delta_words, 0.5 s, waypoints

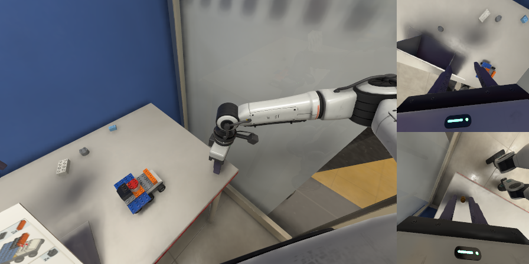R 81 540 318, 0 100 -1, -43 0 -90, 38. L -394 253 116, 0 100 0, 26 0 97, 70. Base. Head -15 47. Camera 561, 0 73 68, 100 0 0

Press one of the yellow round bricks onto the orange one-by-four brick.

R down 1 tipaway 0 close 38 L right 0 tipaway 0 B500500500 E501500
